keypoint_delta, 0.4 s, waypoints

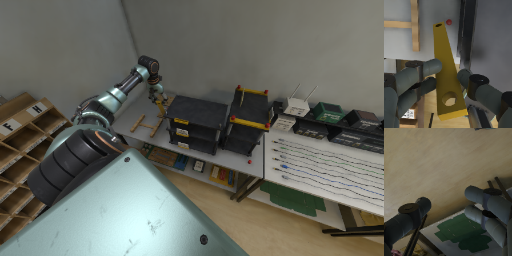R 344 730 -137, 17 98 -2, -61 12 78, 36, tips 0 -27 145, 12 26 147, -12 26 147. L -191 514 630, 2 99 12, 95 2 -30, 18, tips 0 19 146, 12 -15 145, -12 -19 147. Base. Head 40 50. Camera 1681, 0 77 64, 100 0 0

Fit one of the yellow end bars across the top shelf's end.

R500500500502499497497500504t500500501i500500500m500500500 L491500503485500505514501495t500496499i500499500m500508498 B500500500 E497500
